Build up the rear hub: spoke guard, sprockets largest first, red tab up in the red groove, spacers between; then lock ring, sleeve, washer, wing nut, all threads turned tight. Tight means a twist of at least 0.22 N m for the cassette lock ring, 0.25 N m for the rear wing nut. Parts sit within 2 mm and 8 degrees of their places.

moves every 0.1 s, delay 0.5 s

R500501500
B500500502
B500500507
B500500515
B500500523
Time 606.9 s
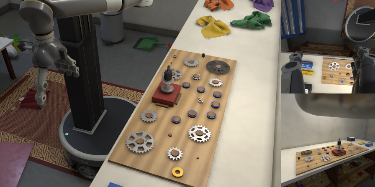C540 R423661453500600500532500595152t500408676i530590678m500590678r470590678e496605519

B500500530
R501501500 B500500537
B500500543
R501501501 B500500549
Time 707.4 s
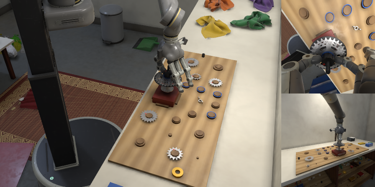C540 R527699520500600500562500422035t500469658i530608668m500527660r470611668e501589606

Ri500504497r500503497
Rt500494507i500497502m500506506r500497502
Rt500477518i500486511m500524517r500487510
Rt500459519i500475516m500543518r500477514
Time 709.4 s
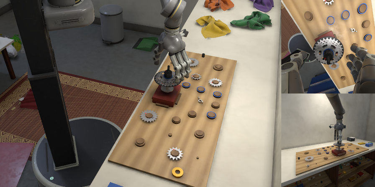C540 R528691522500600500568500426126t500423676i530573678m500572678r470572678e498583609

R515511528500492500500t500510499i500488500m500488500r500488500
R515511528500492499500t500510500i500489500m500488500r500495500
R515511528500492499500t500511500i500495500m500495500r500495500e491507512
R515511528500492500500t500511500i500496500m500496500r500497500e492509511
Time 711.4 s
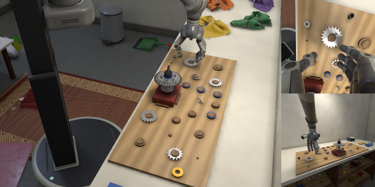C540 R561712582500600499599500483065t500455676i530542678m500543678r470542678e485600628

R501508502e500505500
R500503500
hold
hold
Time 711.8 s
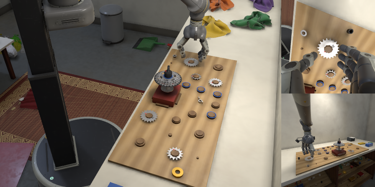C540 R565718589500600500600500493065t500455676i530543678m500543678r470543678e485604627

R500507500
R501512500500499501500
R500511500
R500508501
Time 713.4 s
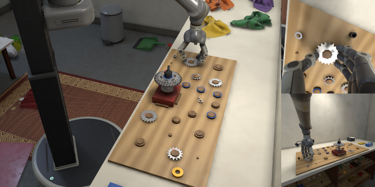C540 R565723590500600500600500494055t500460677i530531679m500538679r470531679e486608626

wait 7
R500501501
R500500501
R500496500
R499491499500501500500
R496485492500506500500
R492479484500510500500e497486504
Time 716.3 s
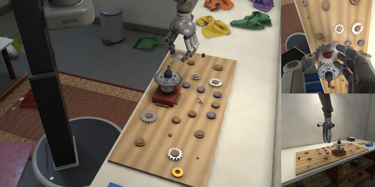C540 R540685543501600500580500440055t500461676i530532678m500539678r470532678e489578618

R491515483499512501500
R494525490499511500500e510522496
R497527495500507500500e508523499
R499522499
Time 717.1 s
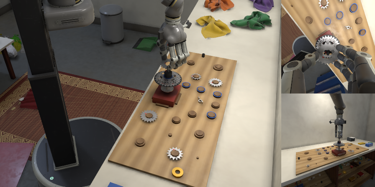C540 R527683520500600500553500415055t500461676i530532678m500539678r470532678e498581607

R500503500
R500504501499500500500
R500504501
R500505501
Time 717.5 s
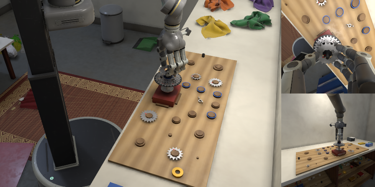C540 R527688519500600500552500415055t500461676i530532678m500539678r470532678e499583607

R500506500
R500506500
hold
R500502501
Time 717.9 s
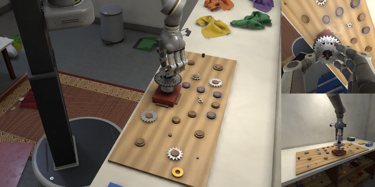C540 R527689520500600499553500415055t500461676i530532678m500539678r470532678e499584608

hold
hold
R500507500
R500513500
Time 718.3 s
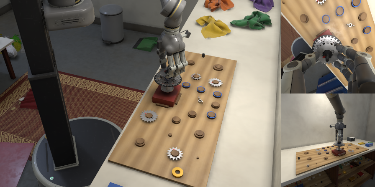C540 R527691519500600500552500415055t500461676i530532678m500539678r470532678e499586607

R501512500
R500508501
R500504501500500499500
hold
hold
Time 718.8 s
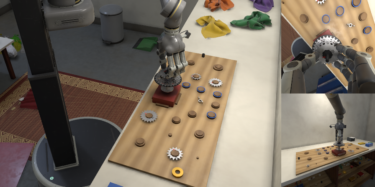C540 R527693519500600500552500415055t500461676i530532678m500539678r470532678e500587607

hold
Rt500509499i500501501m500495500r500502501
Rt500495504i500519505m500510504r500519505
Rt500468506i500556500m500526504r500556500
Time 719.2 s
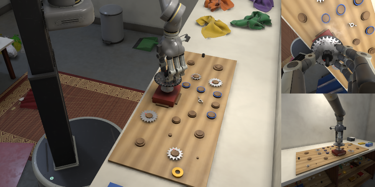C540 R527695519500600500553499415055t500461676i530532678m500539678r470532678e500588607

Rt500452502i500582483m500545501r500582483
Rt500451497i500572475m500537498r500572475
Rm500523497
Ri500518487m500513496r500518487
Ri500507494
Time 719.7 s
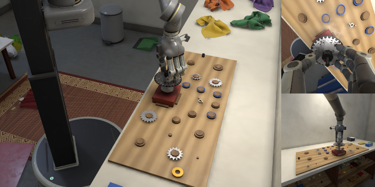C540 R527695519501600499552499415058t500461677i530541682m500542680r470541681e500588607

Rm500503498
R500499501t500507499m500492499r500501499
R500495501t500511499m500488500
R500490500m500488500
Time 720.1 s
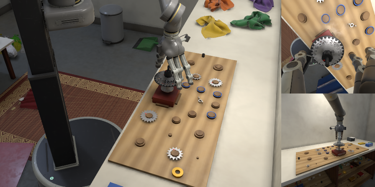C540 R527695519501600500553499415149t500412678i530620661m500584680r470620661e500588607

R501485500t500509499m500489500e497491502
R502481499t500508500m500489500
R502479498t500507500m500489500
R504480497t500507500m500489500
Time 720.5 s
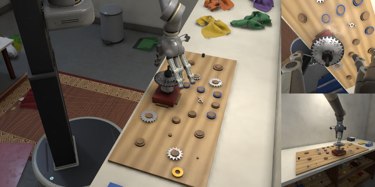C540 R527695520501600500553499415148t500412677i530624657m500584678r470624657e500587607

R506482496t500507500m500488500
R508485495t500508500m500488500
R510489494t500508500m500488500
R511493492t500509499m500488499
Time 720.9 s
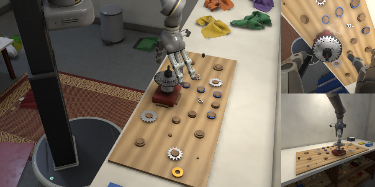C540 R528687519501600499553499415123t500424676i530624657m500570678r470624657e499582607

R513497490t500509500m500488494e507503490
R515501489t500509499m500488488
R517504489t500510500m500487484
R518508488t500510500m500489488
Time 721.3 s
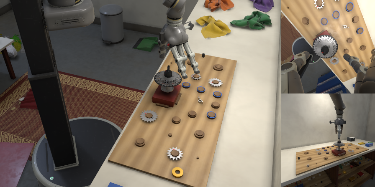C540 R530679517501600500553499415101t500431676i530624657m500556678r470624657e499577605

R519511486t500510499m500496493
R520513486t500512493m500497498
R520514486t500512488m500498499
R519515486t500512484e510517483
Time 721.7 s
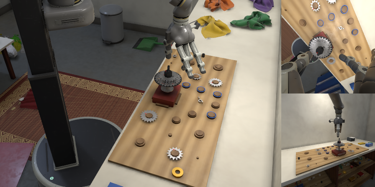C540 R537678512500600500553500415076t500441676i530624657m500540670r470624657e502579600

R519515487t500511488e509518484
R520515487t500504500i500498502m500496499r500498502
R520515487t500496504i500501500m500500499r500501500
R519515486t500499499m500501500
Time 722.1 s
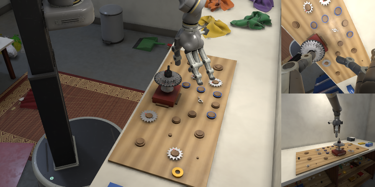C540 R545682506500600500553500415055t500454673i530624657m500532661r470624657e507585591

R518515486t500502495m500502500
R518516487t500504495
R518517488t500499499i500499501m500499500
R517519488t500500501i500498502m500496499r500500499
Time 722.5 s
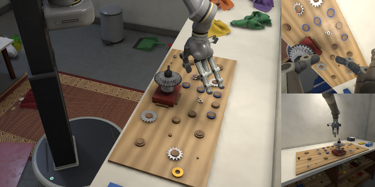C540 R554689500500600500553500415041t500465661i530624657m500530660r470624658e511592583

R515521489t500502499i500499500m500500501r500502498e504519482
R514523490t500500499i500499500m500498500r500502498e502521484
R512524492t500503498i500497502m500496499r500501499
R510525493i500503497m500500499r500503497
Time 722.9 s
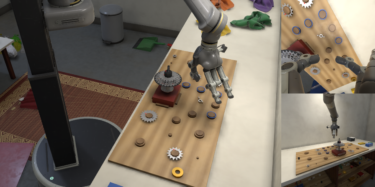C540 R562695494500600500553500415042t500465658i530625656m500531660r470623658e514599574

R508526494t500502500i500503497m500502500r500505496
R507525496i500503497m500504501r500505496
R505524497i500503497
R503522498i500503497
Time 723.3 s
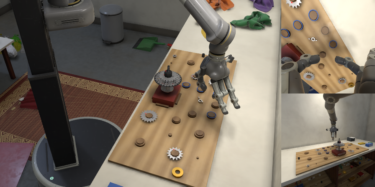C540 R569705489499600500553500415040t500465658i530620661m500529660r470621660e515607565

R501520500e499514496
R501515500i500505496e499512498
R500512500r500502498
R500508500500500500500
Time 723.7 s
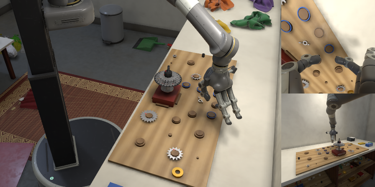C540 R572716486500600500553500415039t500467658i530617664m500530660r470625657e515615559

Ri500505496
Ri500505495
Ri500504496
hold
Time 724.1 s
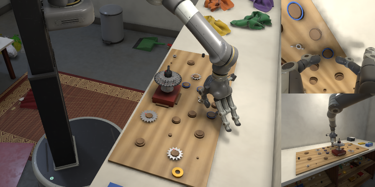C540 R573723486500600500553500415040t500467658i530617664m500531660r470623658e514620557

R500504501
R500510501
R500512501
R500509501
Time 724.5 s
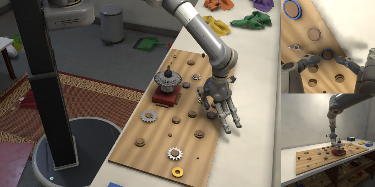C540 R573725486500600500552500415040t500467658i530623659m500531660r470623659e514620557

R500505501
hold
hold
Rt500501500m500499500r500502498
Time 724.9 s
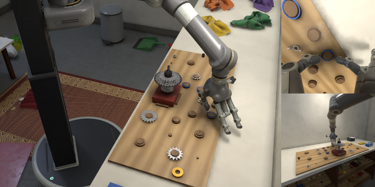C540 R573727486500600500553500415040t500467658i530625657m500531660r470623659e514622556

Rt500505500m500495500
hold
Rt500505500m500495500
Rt500499500m500499500
Rt500500499i500497503m500496498r500501499
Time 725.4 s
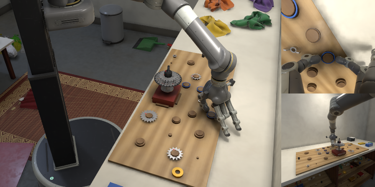C540 R573729486500600500553500415040t500467658i530625657m500531660r470623659e514623556

R500502500500501500500t500501499i500494505m500495498r500498501
Rt500503499i500493506m500495498r500496503
R500501501i500492506r500497503
R501500501i500492506
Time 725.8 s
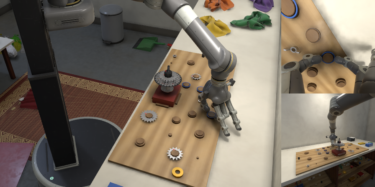C540 R573728486500600500553500415033t500471658i530625657m500527660r470622659e514622556

R501498501i500492506r500501499
R500496500t500503499i500494504m500496499
R500493500i500496503r500499501
R498485502r500497502
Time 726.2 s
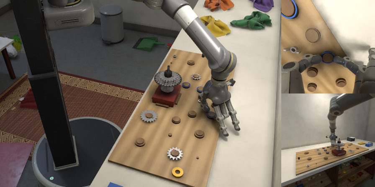C540 R573729486500600500552500414032t500471658i530618662m500526659r470615665e514622556

R496475504
R488467509i500499501m500495499r500499500e501476526
R480461516r500498501e500470535
R474461521t500504499i500499500r500497502e498468538
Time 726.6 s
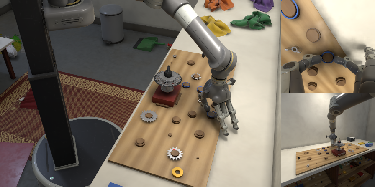C540 R573726486500600500552500414032t500471658i530610668m500526660r470616664e514621556

R469464524i500500499r500496503
R466468525
R465469526
R464470527e486470537
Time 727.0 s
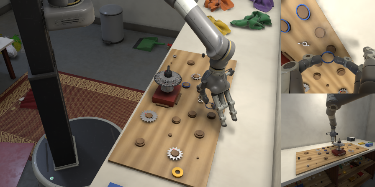C540 R568712490501600500552499414031t500471658i530609669m500526660r470613666e515610567

R465470527e484472535
R465471527i500499501e482470532
R465473526e480471531
R468481524
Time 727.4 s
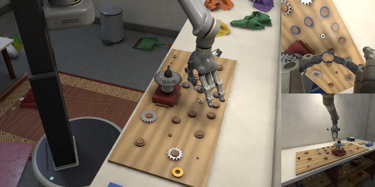C540 R553697500502600500552499414031t500471658i530609668m500526660r470609669e511595585

R472493521
R480507515
R487520510
R493526506
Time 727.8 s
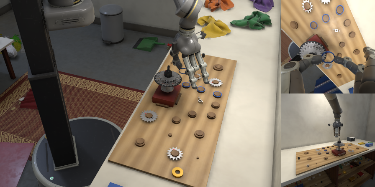C540 R537683512502600499552499414031t500471658i530609669m500526661r470609669e503583600

R497526503e504519501
R499518500
R500508500
R500502500
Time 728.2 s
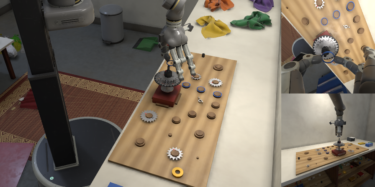C540 R528685519501600500552499414031t500471658i530608669m500526661r470609669e499581607

hold
hold
R500501501
R499502501499499500500
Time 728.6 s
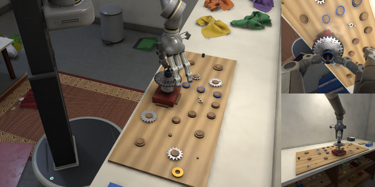C540 R527693520500600500552500414031t500471658i530608669m500526661r470609669e500586607

hold
R499503501
R500504501
R500504500
R500505500
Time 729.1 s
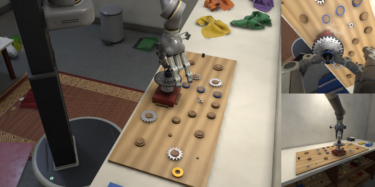C540 R527693520500600500552500415031t500471658i530608669m500526661r470609669e500587608

R500507501
R500506501
hold
hold
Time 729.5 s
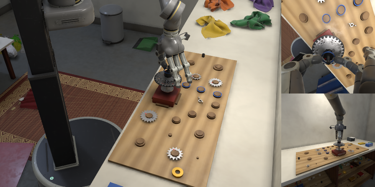C540 R527694520500600499553499415031t500471658i530608669m500526661r470609669e500587608

hold
R500506501
R500511501
R500511500
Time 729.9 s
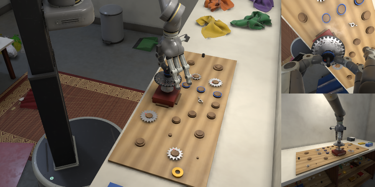C540 R527696520500600499552499415031t500472658i530608669m500526661r470609669e500589608

R500508500
hold
hold
Rt500502499m500496498
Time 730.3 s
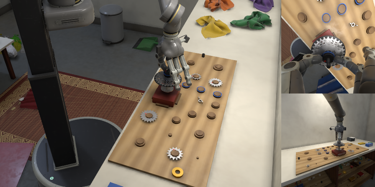C540 R527698520500600499552499415031t500472658i530608669m500526661r470609669e500590607

R500501501t500501500m500498500
R500500501t500499500m500501500
R500497500t500497500m500502500
R500488500t500496500m500504500
R500482500t500495500m500505500
R500487501t500493500i500508495m500507500r500507495
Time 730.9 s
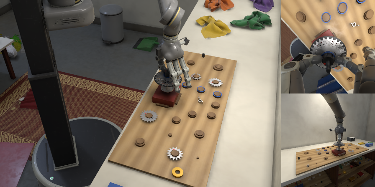C540 R527699520500600499552499415031t500472658i530608669m500526660r470609669e501591607

R500497501t500495500i500512492r500511492
Ri500513491r500512490
Ri500509493r500509492
hold
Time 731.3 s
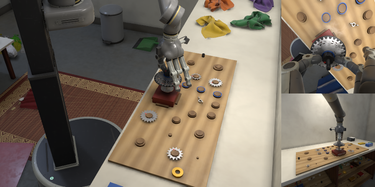C540 R527696520500600499552499415036t500469658i530608669m500529661r470609669e500587607

Rt500493507i500498501m500507506r500499501
Rt500476517i500489508m500524516r500487510
Rt500458519i500476515m500543518r500477516
Rt500452512i500474516m500547511r500473517
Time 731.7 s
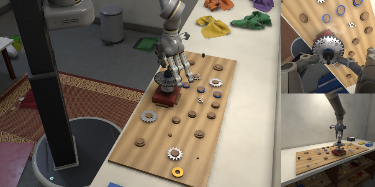C540 R527693520500600499552499415047t500464658i530621661m500534661r470619661e499586607

Ri500478512r500479512
Rr500487506
Rt500493498m500504499
Rt500497499
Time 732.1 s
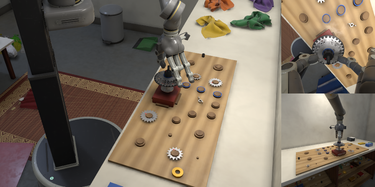C540 R527693520500600499552499415074t500452669i530616664m500549672r470616664e500586607

R500500500t500502499i500495500m500496500r500496500
R500497500t500511500i500488500m500488500r500488500e499500502
R500494500m500488500
R499492500500501500500t500510499i500490499m500489499r500490499
